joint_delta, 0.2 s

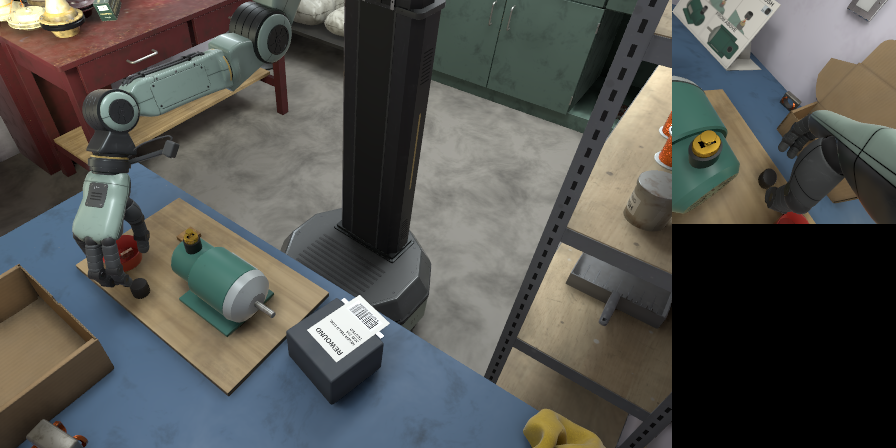R joints -1 33 61 20 -63 -30, 765 98 96, -4 5 -100, 89 46 -1, 59, tips 19 17 149, 31 96 150, 8 95 150, -13 48 79. Torso joints 789. Base. Camera 976 764 771, -54 -47 -70, -66 75 0

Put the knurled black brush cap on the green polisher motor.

R494496465489555479497t500503500i500497500m500497500r500500499 B500500500
